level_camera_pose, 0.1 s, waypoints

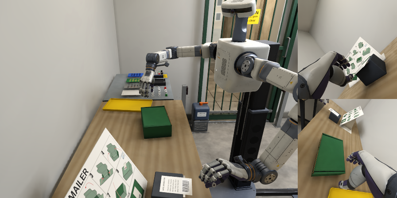R -12 502 1193, -1 100 -1, -38 -1 -93, 74, tips 15 3 124, 21 91 125, 4 94 125, -13 94 121, -28 96 107. L 185 573 537, -83 47 -30, 51 86 -8, 26, tips 15 -28 124, 21 -68 125, 4 -69 125, -13 -68 122, -27 -71 110. Base. Camera 1528, -1 42 91, 100 3 0
R497626548499600499462499407074t500500500i500500500m500500500r500500500l500500500 L546643384417547470551586492026t500500500i500500500m500500500r500500500l500500500 B500500500

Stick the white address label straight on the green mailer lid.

R497627547499600499462499407045t500517500i500486500m500485500r500485500l500490503 L541650386412538471541591494018t500491498i500505499m500503499
